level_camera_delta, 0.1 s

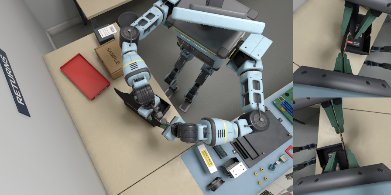R 31 944 259, 19 97 -18, -63 -2 -78, 31. L 86 955 203, -42 85 31, 62 1 78, 2. Base. Camera 1958, 0 94 35, 100 0 0

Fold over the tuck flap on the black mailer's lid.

R498499498499500501469 L500500501500501500499 B500500500
